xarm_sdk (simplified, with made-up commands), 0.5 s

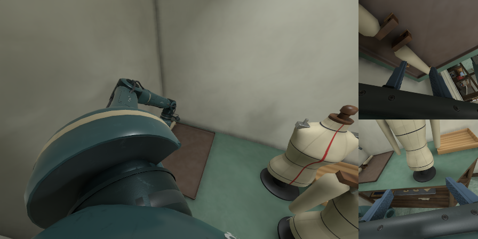R 320 -315 977, 57 71 -42, 75 -66 -9, 110. L 237 609 836, -45 -20 -87, -16 -94 30, 48. Base. Head 61 37. Camera 72 76 1374, 39 70 -60, 87 -49 0
right.set_servo_cartesian([319.7, -314.8, 977.1, -168.1, -64.8, 38.0])
right.set_gripper_position(850)
left.set_servo_cartesian([237.3, 608.9, 835.7, 161.0, 22.8, -17.3])
left.set_gripper_position(370)
base.move(0.0, 0.0, 0.0)
head.move(60.8, 36.6)

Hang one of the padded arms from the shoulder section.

left.set_servo_cartesian([195.1, 614.0, 818.1, 161.5, 28.3, 3.4])
